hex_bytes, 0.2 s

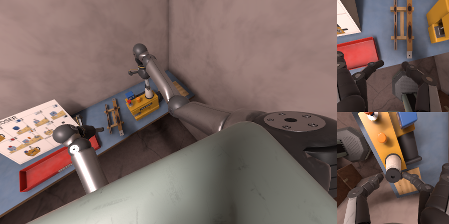R -146 567 566, -1 100 -1, -32 1 95, 43, tips 0 -31 145, 23 103 129, 0 30 147, -23 102 129. L -437 640 250, -13 91 39, 95 0 32, 40, tips 0 30 145, 23 -102 129, 0 -28 146, -23 -103 129. Base. Camera 843, 0 85 52, 100 0 0

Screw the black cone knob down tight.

8008008008077FA271A7B800800800800800800800800800800800800800800800800800800AD7800800800800800800800800800800800800800800800
